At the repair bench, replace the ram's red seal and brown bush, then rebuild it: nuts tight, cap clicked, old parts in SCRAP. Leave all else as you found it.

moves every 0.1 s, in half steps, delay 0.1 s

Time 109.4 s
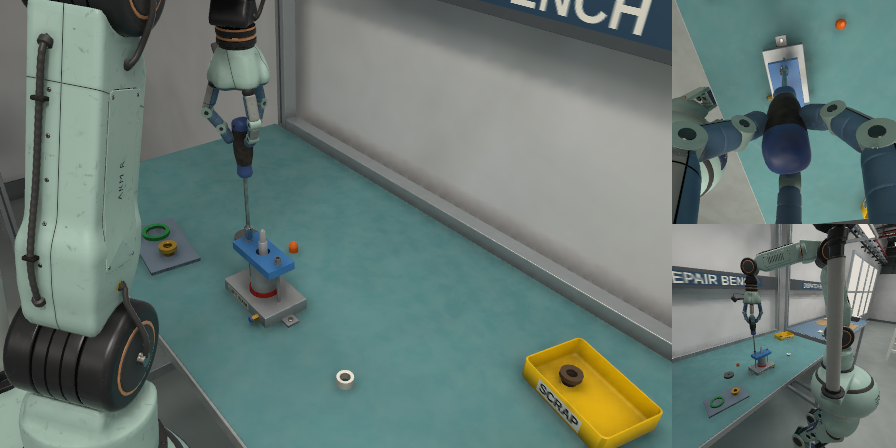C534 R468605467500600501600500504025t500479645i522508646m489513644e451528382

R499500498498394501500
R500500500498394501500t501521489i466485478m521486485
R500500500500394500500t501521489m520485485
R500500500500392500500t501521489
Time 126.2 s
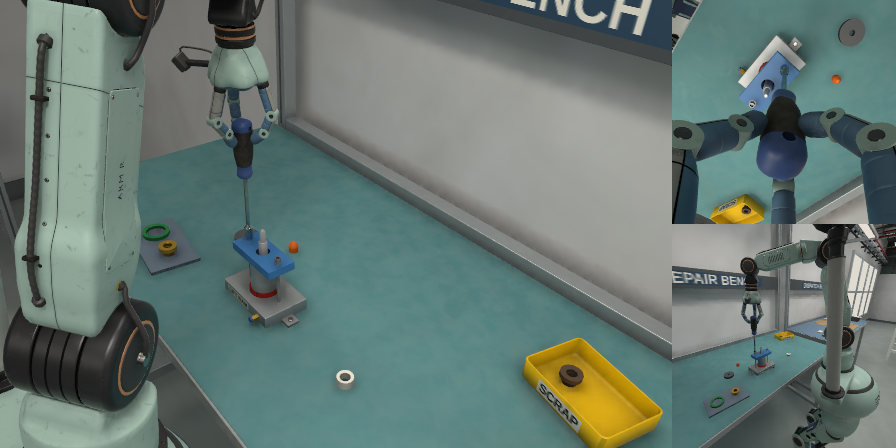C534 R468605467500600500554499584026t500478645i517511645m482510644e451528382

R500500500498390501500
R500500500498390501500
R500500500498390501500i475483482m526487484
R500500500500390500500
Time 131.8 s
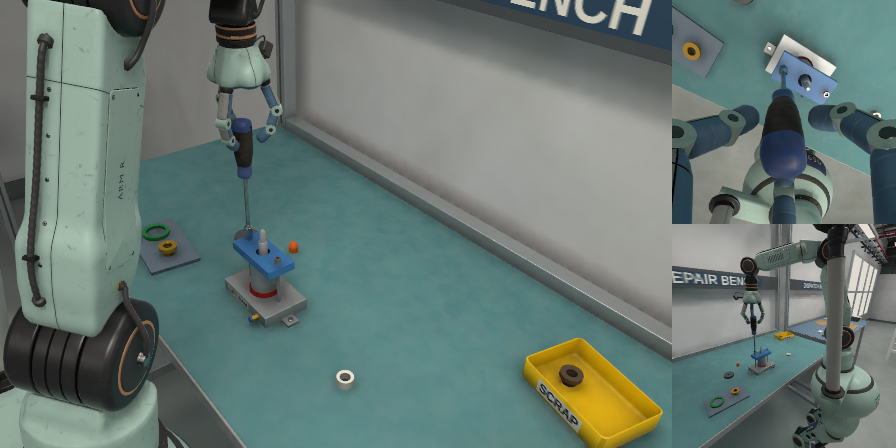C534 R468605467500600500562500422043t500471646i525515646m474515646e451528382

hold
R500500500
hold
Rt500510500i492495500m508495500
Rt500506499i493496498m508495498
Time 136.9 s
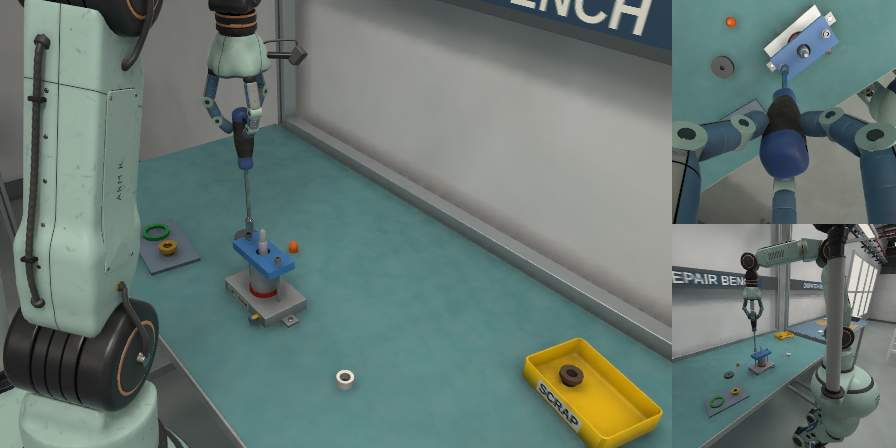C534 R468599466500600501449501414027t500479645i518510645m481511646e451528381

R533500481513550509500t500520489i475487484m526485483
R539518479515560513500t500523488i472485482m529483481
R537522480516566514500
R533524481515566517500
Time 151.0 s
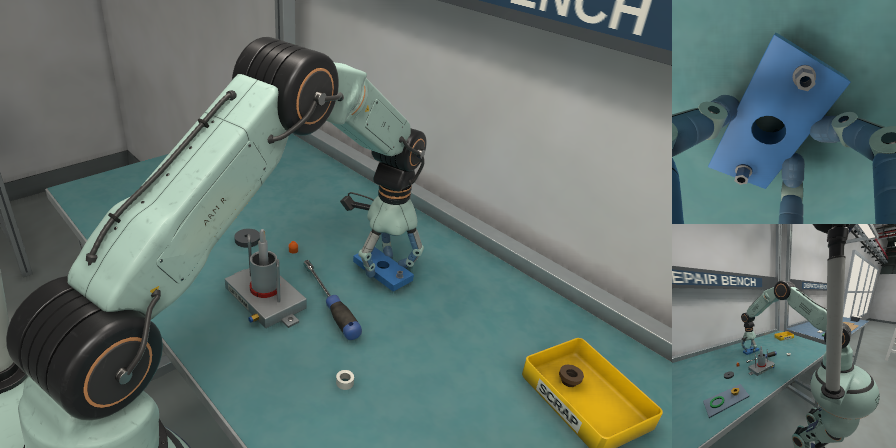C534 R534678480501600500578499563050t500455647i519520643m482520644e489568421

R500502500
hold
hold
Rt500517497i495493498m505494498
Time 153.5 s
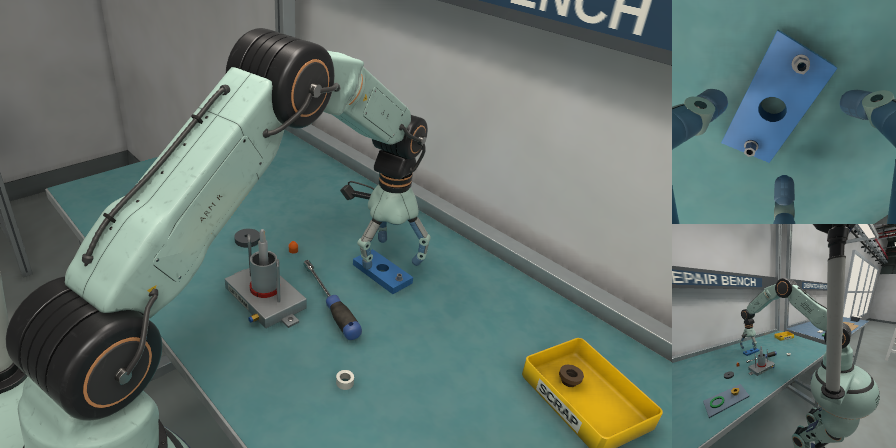C534 R534671480501600500578499563093t500446646i546527646m453528646e488565420

hold
R500498500t500504500i496497500m504497500
R496480500t500512500i490493500m511493500
R489460496t500512500i490493500
R472442489t500512500i490494500m510494500
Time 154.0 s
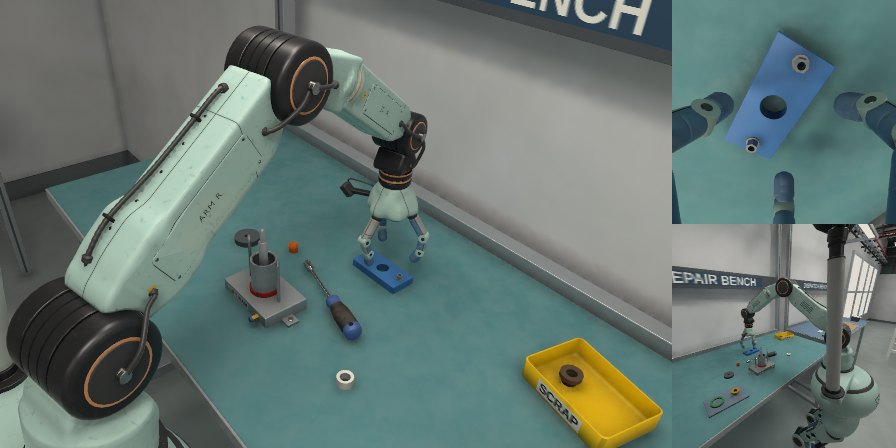C534 R533670480501600500578499563083t500451646i542525647m457525646e487564419

R451434482t500512500i490494500m510494500
R431434474t500512500i490494500m510494500
R418442469t500512500i489494500m510494500
R413450467t500505500i496498500m505497500
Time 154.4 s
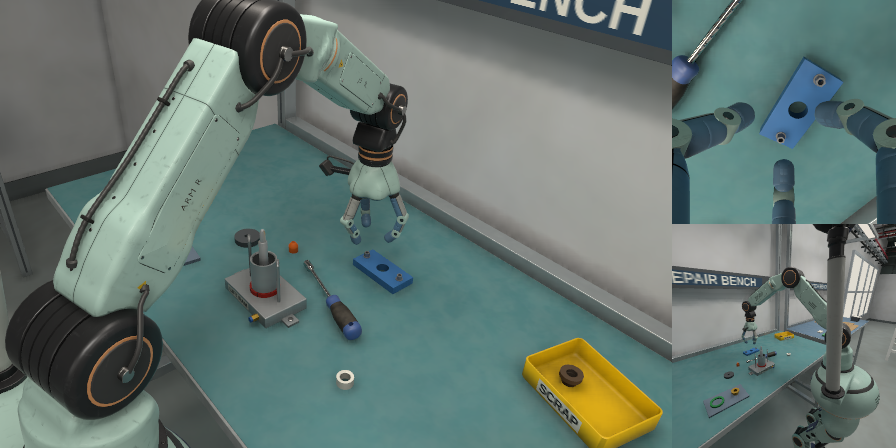C534 R521655475501600501578499563050t500469647i529516647m471517646e479552413

R412452466t500504500i495498500m504498500
R410454466499498503500i498499499
R410454466t500508497i490494496m509495496
R410454466t500502499i497498499m503498499
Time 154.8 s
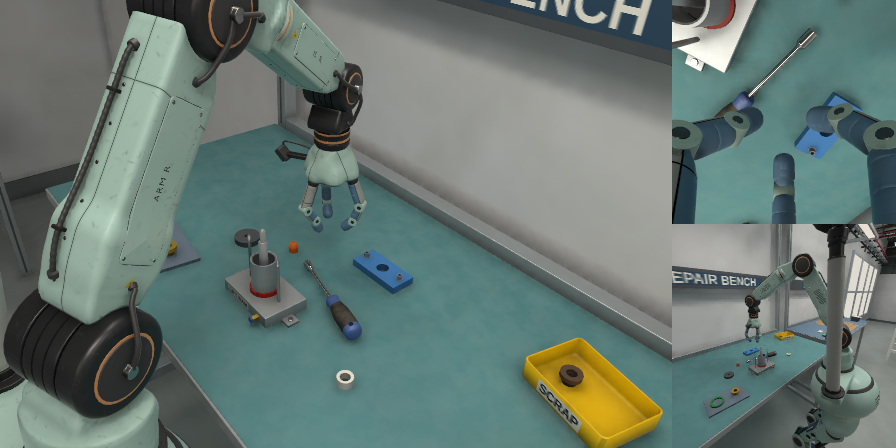C534 R505646469501600501578499563039t500474647i524514646m476514646e468539402

R411456468t500507498i491495497m509495497
R416464470t500496502i504502502m497502502
R423474471
R438496477
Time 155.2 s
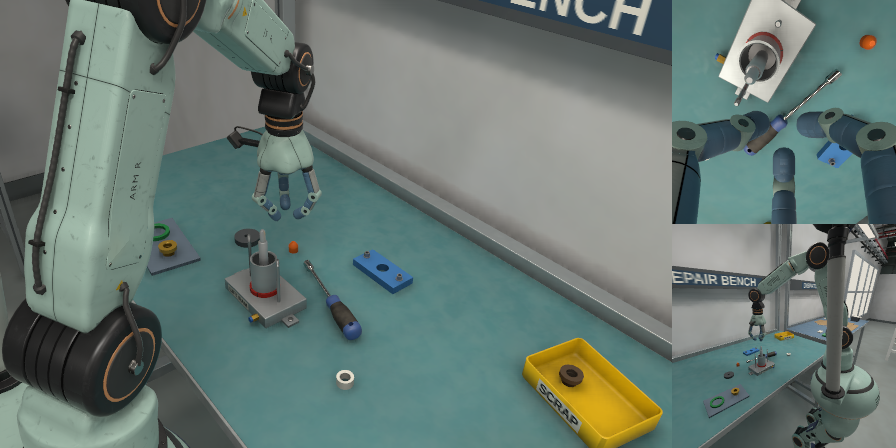C534 R486637462501600501577499563025t500479645i517510644m482510644e458531390

R456518484m498501501
R476540492
R490552498
R498554501
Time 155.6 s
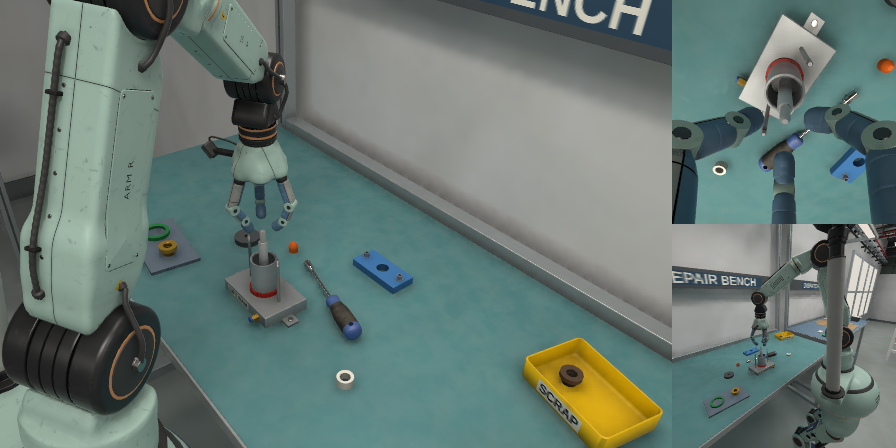C534 R475641458500600501577500563036t500474647i522513646m477513646e455530387

R500546500
R502536499
R500526500
R500514500
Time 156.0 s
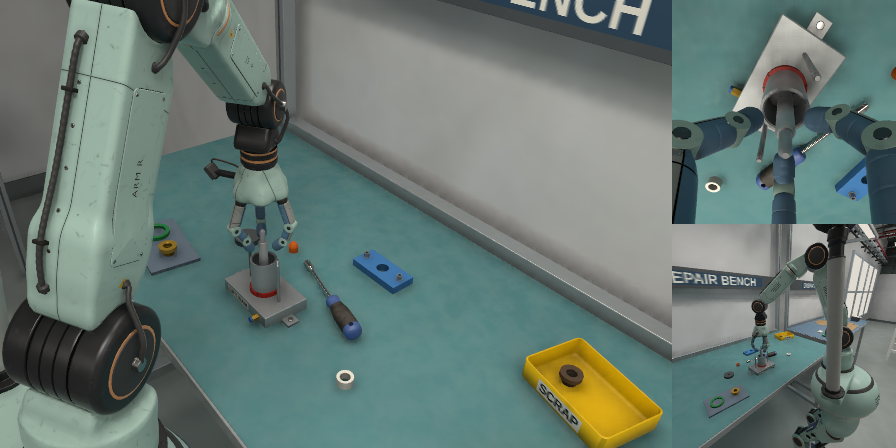C534 R475650458500600500577500563036t500474647i522513646m477513646e457532393

hold
hold
Rt500505500i496498500m504498500
hold
Rt500505500m504498500
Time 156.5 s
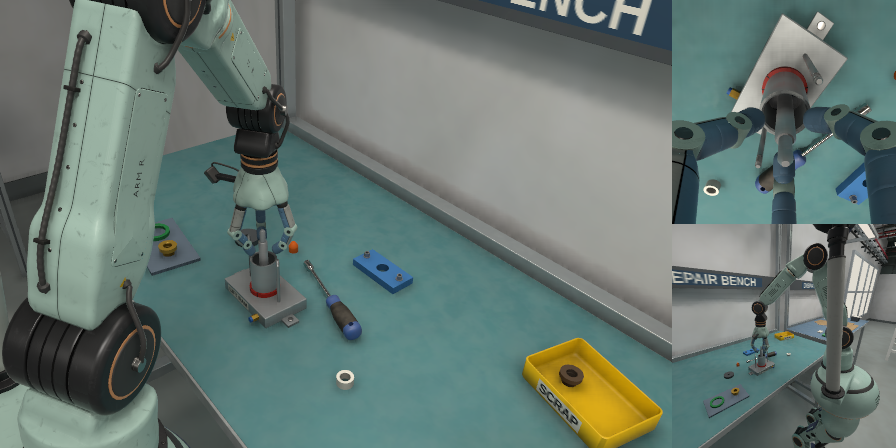C534 R475652458500600501577500563032t500476647i521512646m479512647e457533394

Rt500505500i496498500m504498500
Rt500505500i496498500m504498500
Rt500505500i496498500m504497500
R500502500t500505500i496498500m504497500
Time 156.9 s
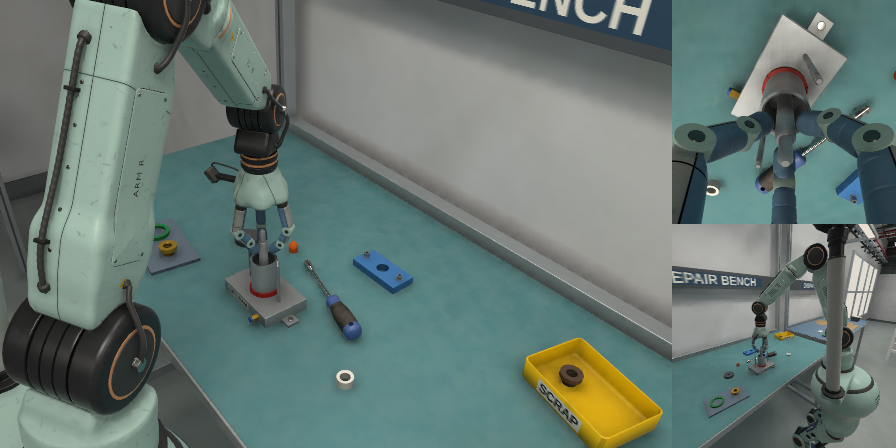C534 R475652458500600501577500563021t500483647i516510646m484510647e457533394

Rt500505500i496498500m504497500
Rt500505500i496498500m504498500
Rt500500499i500499500m505498500
R500500500t500503498i497498498m504498498
Rt500508496i491495495m508495495
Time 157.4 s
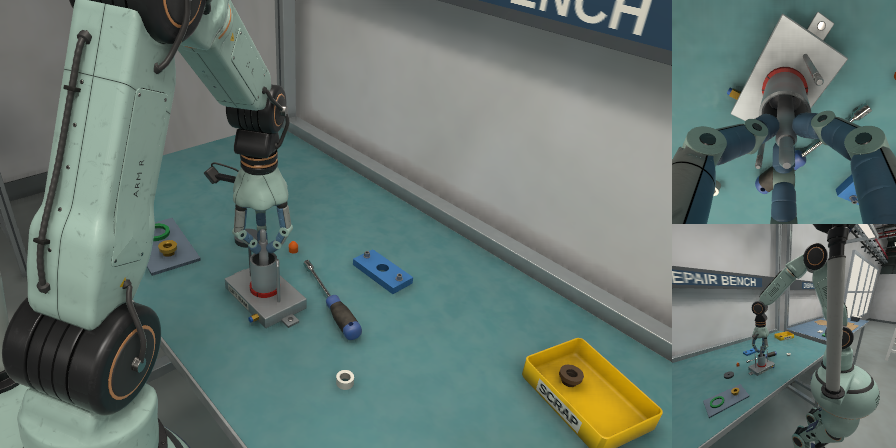C534 R475652458500600501577500563014t500487647i514508647m487507647e457533394

R500498500t500510496i489494494m509495494
R500480500t500508496
R500460500
R500450500
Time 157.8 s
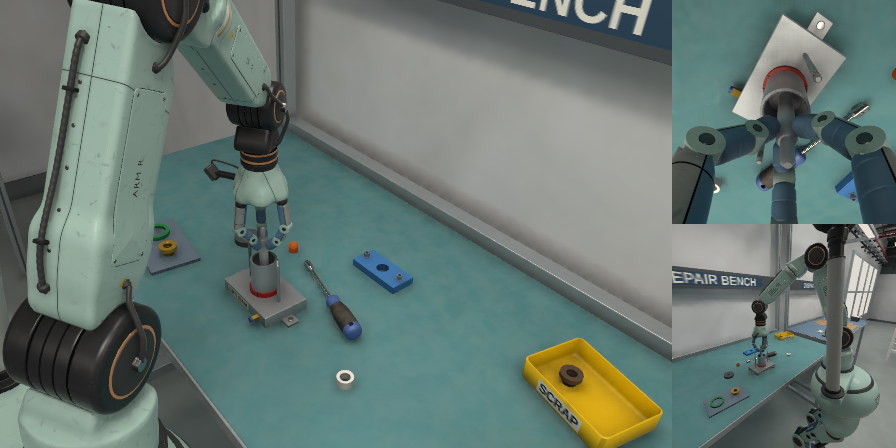C534 R475650458500600500577500563011t500488646i513508646m489507646e457532393

R500446500
R500438500t500509496i488492494m510494494
R500436500t500510495i487491492m512493493
R504436503i486491492
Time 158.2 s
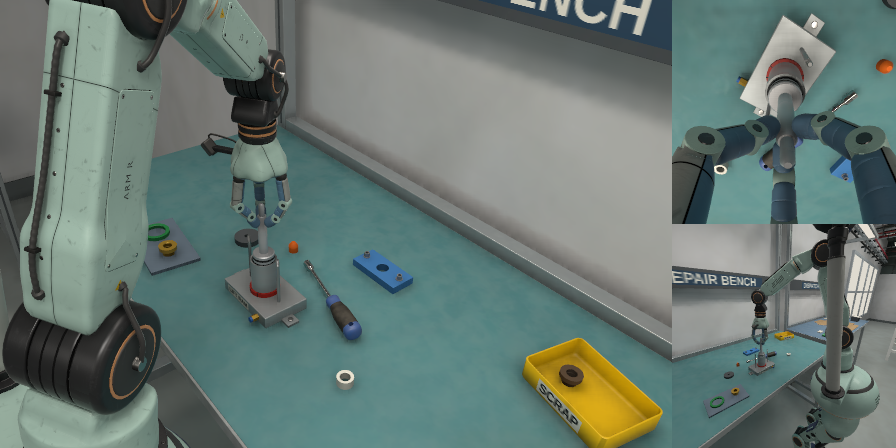C534 R475637458500600501577500563011t500488646i513508646m489507646e454530387

R506446508
R518470522
R531496540
R544522557
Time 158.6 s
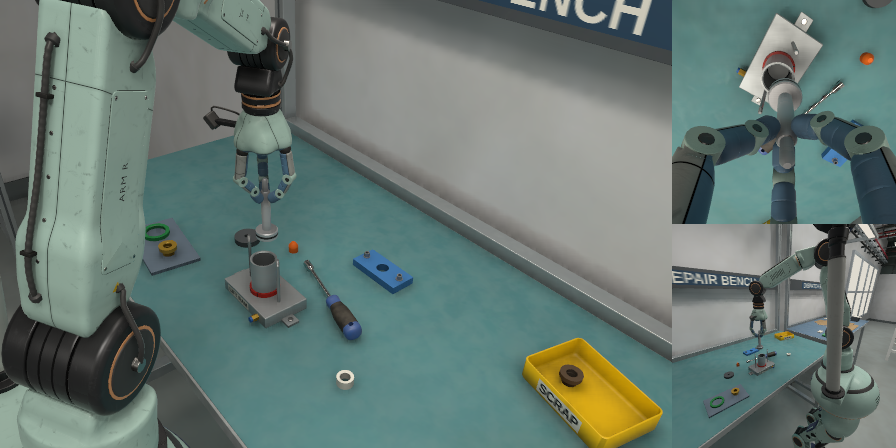C534 R478628461500600501577500563011t500488646i513508646m489506646e454529384

R550540569
R555550575
R556552577
R555552575
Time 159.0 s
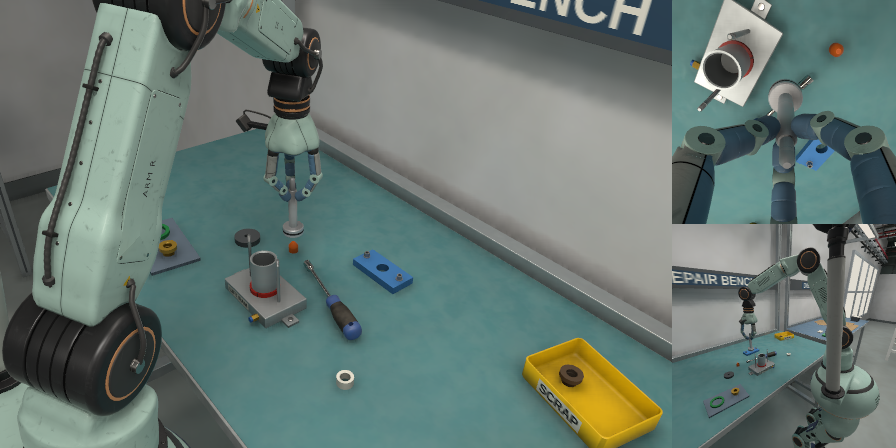C534 R489636476499600500577501564011t500488646i513508646m489506646e460536400

R556552573
R551548566
R544544561
R536542549
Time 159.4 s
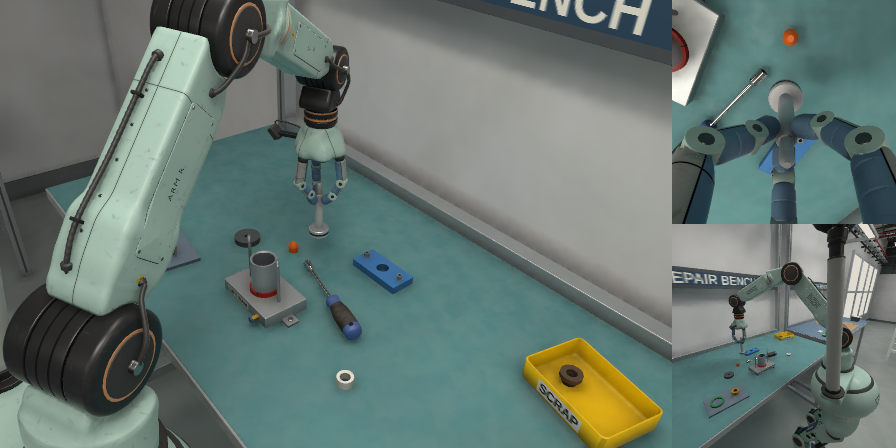C534 R500647491499600500577501563011t500488646i513508646m489506646e468549416

R530542539
R520542528
R512540519
R504532509
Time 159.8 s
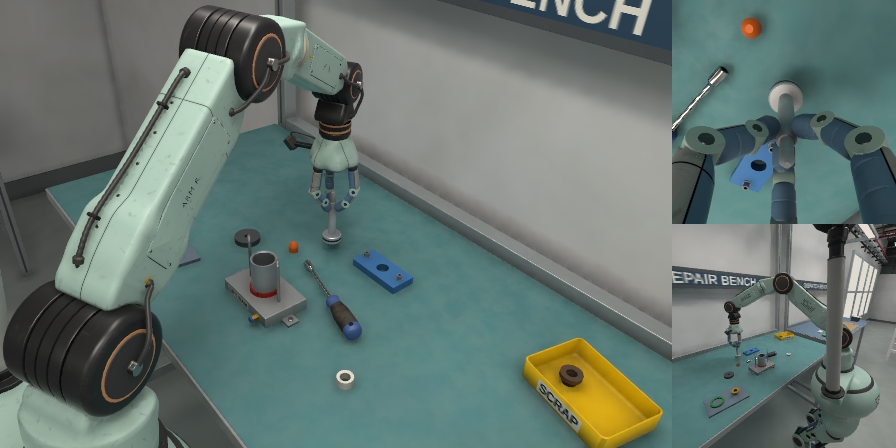C534 R506656499499600500577500563011t500488646i513508646m489506646e473559425

R501524502
R500512500
R500504500502500499500
hold
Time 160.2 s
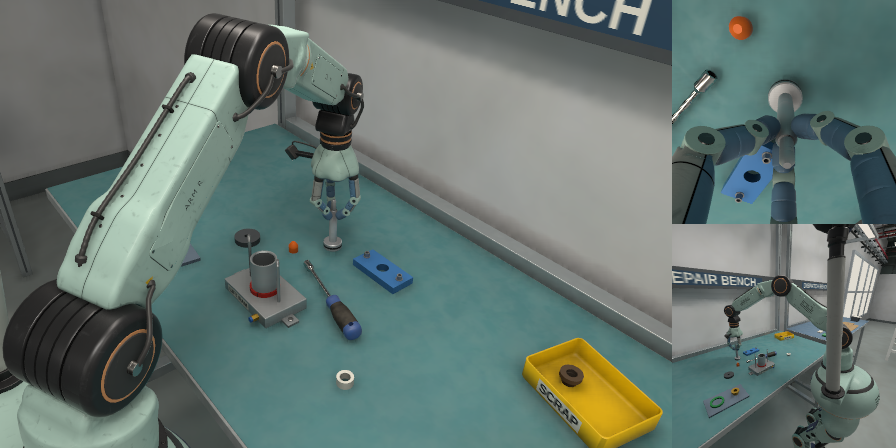C534 R506661499500600501577500563011t500488646i513508646m489506646e474562427

R499498498
R499500498t500508496i489493494m510494494
R500500500t500503499i496497498m504498498
Rt500499500i501500500m499500500
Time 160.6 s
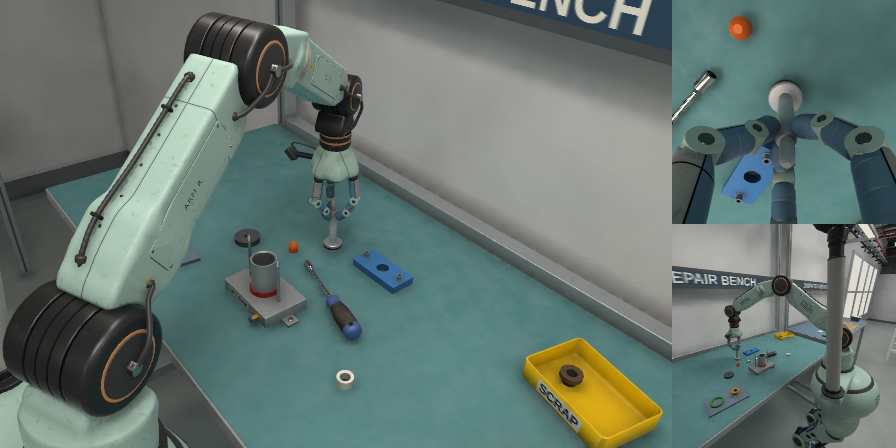C534 R506661499500600501577499563011t500488646i513508646m488506646e474562426

Rt500497500i503501500m497502500
Rt500495500i504502500m496502500
Rt500483500i514508500m486508500
Rt500477500i520512500m478513500
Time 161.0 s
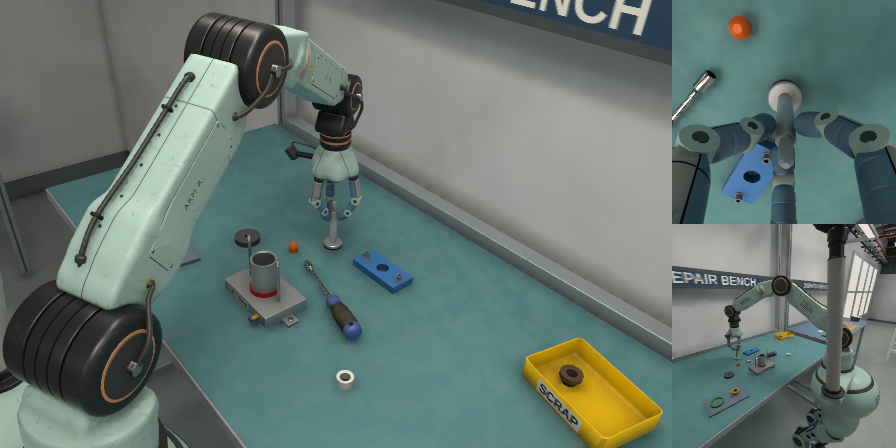C534 R506661499500600501577499563020t500483647i516509646m485508646e474562426

Rt500480500i516509500m482511500
Rm490506500
hold
Ri501501500
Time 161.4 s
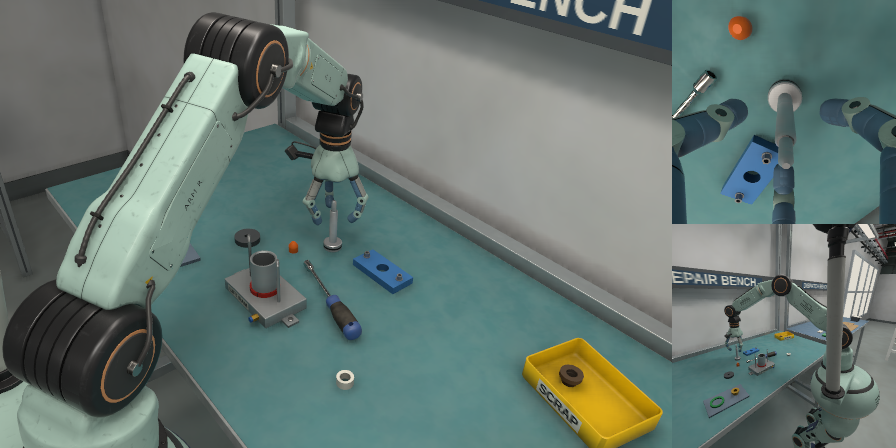C534 R506661499500600501577499563063t500460647i534519647m466520647e474562426

hold
R500498500
R500480500
R500460500
R499442498
R499432498
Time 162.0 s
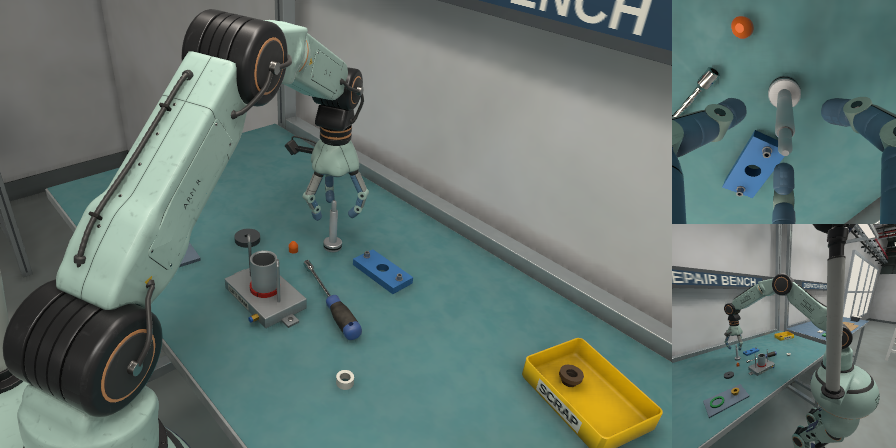C534 R506657499500600501577499563064t500460647i534520647m466520647e473560425

R491438487
R479454470
R462470450
R448484432
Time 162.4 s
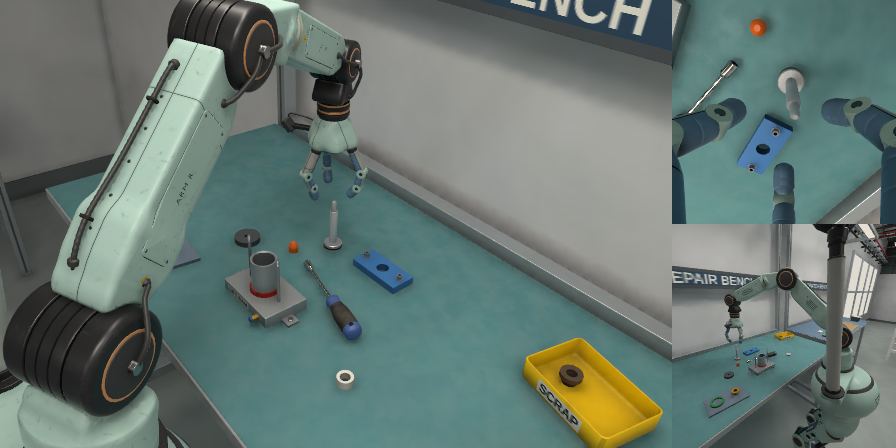C534 R504644496500600501577499563064t500460647i534520647m466520647e471553420

R440494420
R436498416
R436498416
R439500417
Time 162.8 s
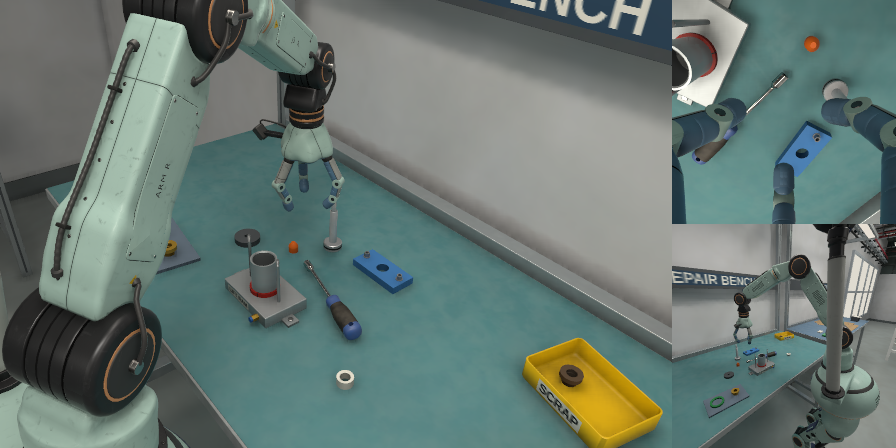C534 R492642480500600502577499563064t500460647i534520647m466520647e463540406

R441504422
R444510427
R459522444
R474536466
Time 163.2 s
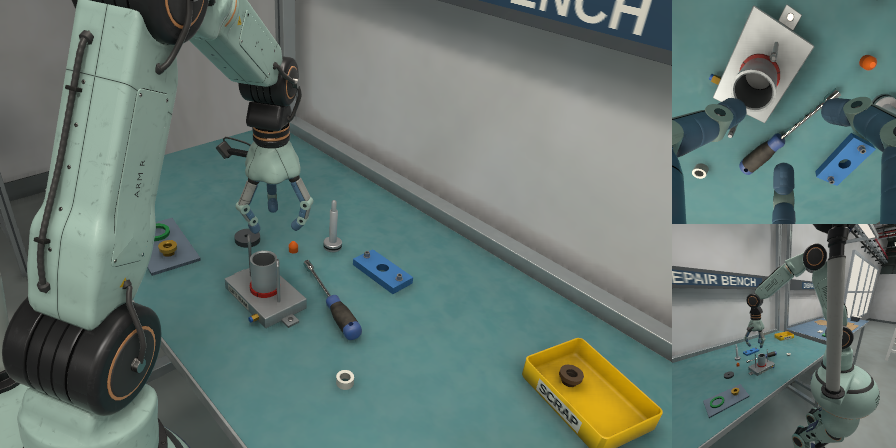C534 R479643463501600502577498563064t500460647i534520647m466520647e457532393

R488550484
R496558496
R500554500
R500544500
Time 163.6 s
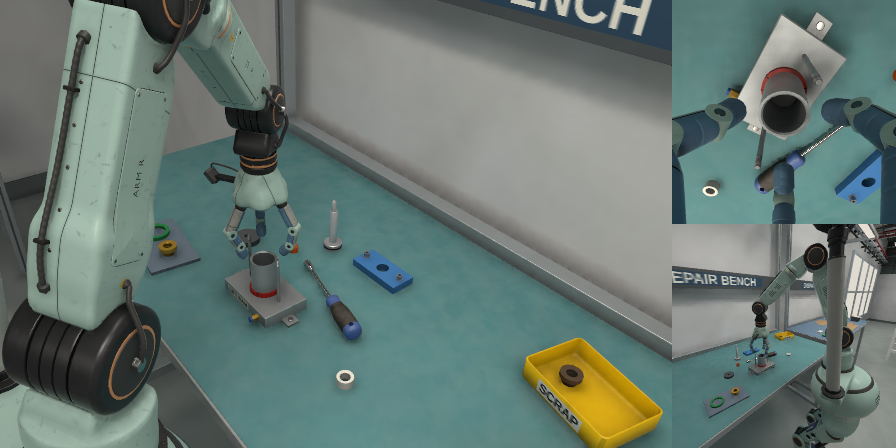C534 R475653458500600501577499563064t500460647i534520647m466520647e457533395

R500534500
R500526500
R500514500
hold
